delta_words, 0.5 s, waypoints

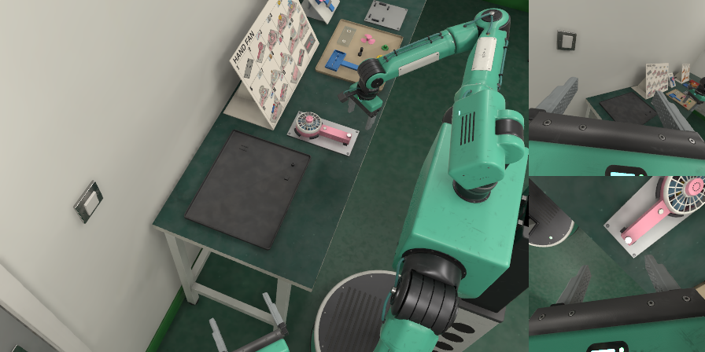R 336 1353 1109, -1 100 0, -57 0 82, 80. L -37 1050 341, -41 7 91, 90 -13 41, 110. Base. Camera 1526, 1 84 54, 100 -1 0

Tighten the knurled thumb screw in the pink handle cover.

R up 4 near 1 tipaway 0 L left 1 B500500500
